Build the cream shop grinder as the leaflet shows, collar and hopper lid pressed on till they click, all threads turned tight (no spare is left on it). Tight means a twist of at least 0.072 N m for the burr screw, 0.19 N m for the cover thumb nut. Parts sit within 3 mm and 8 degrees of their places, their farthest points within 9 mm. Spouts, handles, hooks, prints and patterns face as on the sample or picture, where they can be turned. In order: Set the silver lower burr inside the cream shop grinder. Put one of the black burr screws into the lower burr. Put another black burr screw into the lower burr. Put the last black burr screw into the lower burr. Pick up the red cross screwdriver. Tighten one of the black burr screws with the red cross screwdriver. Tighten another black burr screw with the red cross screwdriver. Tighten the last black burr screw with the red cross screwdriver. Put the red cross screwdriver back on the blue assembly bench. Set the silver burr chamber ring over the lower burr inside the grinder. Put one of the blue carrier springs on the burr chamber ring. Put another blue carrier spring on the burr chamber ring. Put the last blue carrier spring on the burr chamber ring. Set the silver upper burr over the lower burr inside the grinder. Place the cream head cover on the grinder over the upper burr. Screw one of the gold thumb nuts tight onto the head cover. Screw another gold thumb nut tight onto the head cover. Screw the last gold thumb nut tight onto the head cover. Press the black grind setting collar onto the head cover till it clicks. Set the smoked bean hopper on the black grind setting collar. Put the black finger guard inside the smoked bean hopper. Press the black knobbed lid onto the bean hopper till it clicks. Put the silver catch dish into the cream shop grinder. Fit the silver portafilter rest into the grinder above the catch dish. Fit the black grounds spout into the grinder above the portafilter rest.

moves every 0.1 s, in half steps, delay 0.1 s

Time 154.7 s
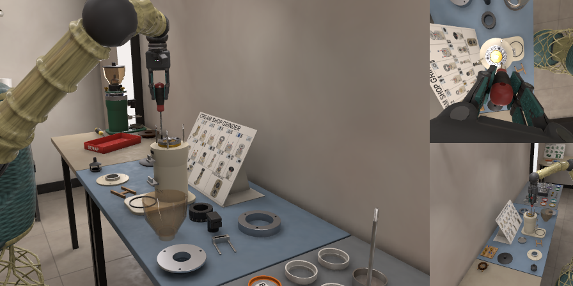C516 R449550587499600501400499502030e440490466

R497502500499608501500e452452511
R499502501499610501500
R499502501499610501500e446448518
R497502503500608500500
R499502501500608500500e439448526
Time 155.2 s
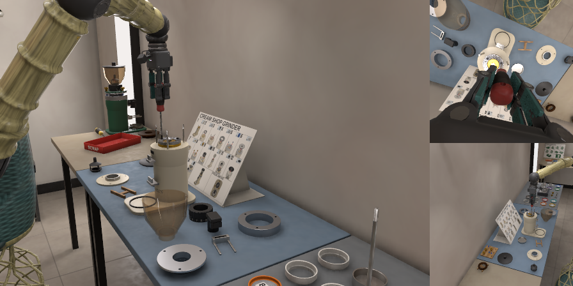C516 R449550587499600501452499588030e426476469

R499502501500608500500
R500502503499608499500e428450537
R500502503499608499500
R500502500499610499500e420452549
R500502500499608499500
